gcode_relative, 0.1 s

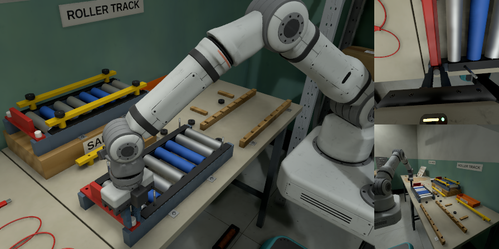R 344 577 74, 0 0 -100, 4 -100 0, 16. Base. Camera -51 850 622, 55 -65 -52, -75 -66 2

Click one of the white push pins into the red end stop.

G91 G1 X0.0 Y0.0 Z0.0 A0.0 B0.0 C0.0 S28.1
